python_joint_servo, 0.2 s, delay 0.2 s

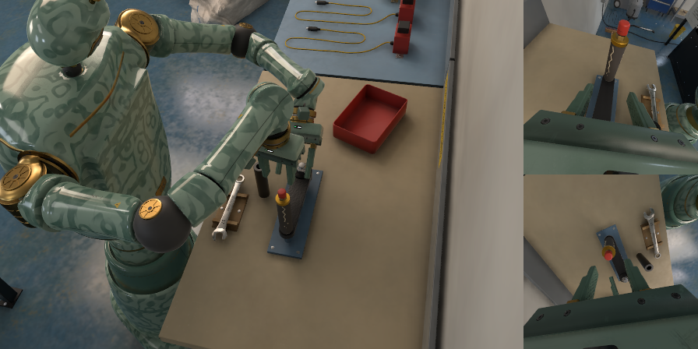R joints 108 14 -89 86 -118 116 -46, 481 -23 1097, 0 0 -100, -98 18 0, 48. L joints 58 42 -57 98 124 -70 -34, 484 77 981, 0 -82 -58, -100 1 0, 61. Torso joints 339. Base. Camera 705 -656 1955, -24 57 -78, 96 25 -11
right.servo_j([1.879, 0.243, -1.552, 1.496, -2.062, 2.019, -0.805])
right.gripper.move(0.048)
left.servo_j([1.012, 0.740, -0.998, 1.709, 2.168, -1.230, -0.602])
left.gripper.move(0.061)
torso.move(0.339)
base.move(0.000, 0.000, 0.000)

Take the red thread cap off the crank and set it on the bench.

right.servo_j([1.784, 0.269, -1.577, 1.535, -2.109, 1.925, -0.747])
right.gripper.move(0.044)
